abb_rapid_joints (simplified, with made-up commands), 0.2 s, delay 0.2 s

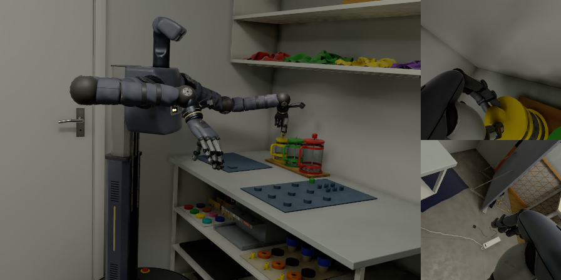R joints 68 101 -67 133 -120 72 -111, 400 -441 239, 0 0 -100, 87 -50 0, 96, tips 15 -12 123, 21 106 124, 4 106 125, -13 107 122, -28 104 102. L joints 48 60 -28 62 24 -95 79, 512 691 170, 0 0 -100, 11 -99 0, 19, tips 15 -29 124, 24 -63 126, 7 -63 125, -9 -40 60, -21 -39 54. Torso joints 720. Base. Camera 771 -1751 565, -26 95 -19, 96 28 5
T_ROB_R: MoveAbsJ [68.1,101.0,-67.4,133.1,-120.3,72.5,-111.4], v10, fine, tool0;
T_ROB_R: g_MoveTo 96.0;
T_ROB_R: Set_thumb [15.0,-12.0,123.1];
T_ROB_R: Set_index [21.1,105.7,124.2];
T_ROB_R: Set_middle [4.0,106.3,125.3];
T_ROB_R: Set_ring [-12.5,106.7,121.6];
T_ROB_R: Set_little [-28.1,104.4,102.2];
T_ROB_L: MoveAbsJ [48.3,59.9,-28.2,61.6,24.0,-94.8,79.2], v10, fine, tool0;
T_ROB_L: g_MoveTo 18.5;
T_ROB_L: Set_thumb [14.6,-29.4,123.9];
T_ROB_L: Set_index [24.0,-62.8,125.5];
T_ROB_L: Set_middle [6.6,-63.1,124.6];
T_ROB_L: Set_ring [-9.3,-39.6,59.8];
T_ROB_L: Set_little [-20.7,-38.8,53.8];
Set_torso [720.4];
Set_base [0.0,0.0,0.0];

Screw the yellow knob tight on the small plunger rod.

T_ROB_R: MoveAbsJ [68.1,100.8,-67.3,133.0,-120.3,72.7,-111.4], v10, fine, tool0;
T_ROB_L: MoveAbsJ [30.5,73.1,-21.4,72.2,47.3,-68.1,46.3], v400, fine, tool0;
T_ROB_L: g_MoveTo 4.0;
T_ROB_L: Set_thumb [15.9,-41.5,120.4];
T_ROB_L: Set_index [22.2,-55.3,122.8];
T_ROB_L: Set_middle [6.4,-57.2,122.6];
T_ROB_L: Set_ring [-10.1,-40.1,57.2];
T_ROB_L: Set_little [-20.7,-39.4,52.5];
